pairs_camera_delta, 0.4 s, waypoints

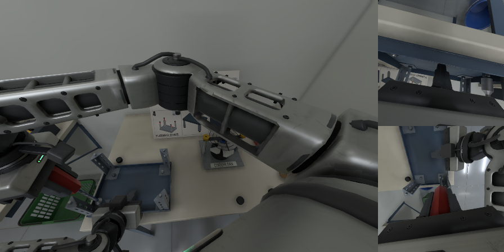R -286 136 296, 0 70 71, 23 70 -68, 29. L -194 239 438, -5 -3 100, -100 5 -5, 0. Base. Head -26 46. Camera 499, 0 -70 -72

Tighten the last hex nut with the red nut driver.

R: position x=+0 y=+2 z=+3 rotation rx=+0.0 ry=+0.1 rz=+0.1 grip=-10 | L: position x=-1 y=+3 z=+2 rotation rx=-0.6 ry=-0.1 rz=+0.0 | base forward=+0 left=+0 turn_left=+0.0 | head pan=-0.1 tilt=-0.1
